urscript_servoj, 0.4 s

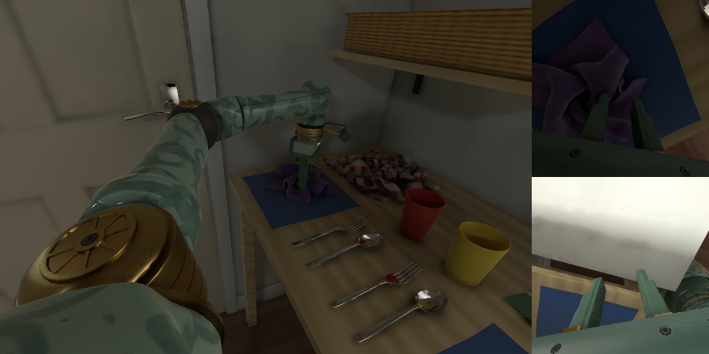R joints 132 53 -100 122 -108 112 92, 450 -216 199, -1 0 -100, -87 -50 1, 39. L joints 117 78 -100 71 133 -116 -14, 489 595 114, -6 -5 -100, -70 -71 8, 27. Torso joints 170. Base. Head 69 31. Camera 179 84 483, 31 79 -52, 93 -36 0
servoj([2.3125, 0.9194, -1.7380, 2.1319, -1.8765, 1.9469, 1.6086]) # right
rq_move(164) # right
servoj([2.0486, 1.3550, -1.7513, 1.2307, 2.3260, -2.0169, -0.2396]) # left
rq_move(192) # left
set_torso([0.170])
set_base([0.000, 0.000, 0.0000])
set_head([1.1992, 0.5497])

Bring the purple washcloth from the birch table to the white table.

servoj([2.0002, 1.3673, -1.7546, 1.2551, 2.2924, -1.9422, -0.2691]) # left
rq_move(206) # left
set_base([0.000, 0.000, -0.0001])
